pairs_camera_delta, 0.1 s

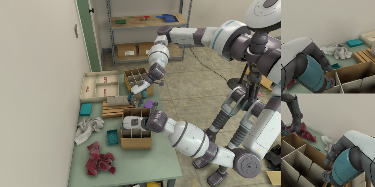R -25 72 1285, -10 87 48, -95 5 -29, 13, tips 21 41 153, 30 74 154, 6 75 154. L -57 186 1147, -10 35 93, 100 4 9, 17, tips 22 -39 153, 29 -77 155, 5 -77 155. Base. Camera 1084, -1 -74 -67

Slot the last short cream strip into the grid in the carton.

R: position x=-25 y=-20 z=+19 rotation rx=+4.7 ry=-14.4 rz=-4.9 grip=+1 thumb thumb_x=+0 thumb_y=-1 thumb_z=+0 middle middle_x=+0 middle_y=-1 middle_z=+0 | L: position x=-1 y=-10 z=-24 rotation rx=+6.7 ry=-3.5 rz=-2.6 thumb thumb_x=+0 thumb_y=+0 thumb_z=+0 middle middle_x=+0 middle_y=+0 middle_z=+0 | base forward=+0 left=+0 turn_left=+0.0
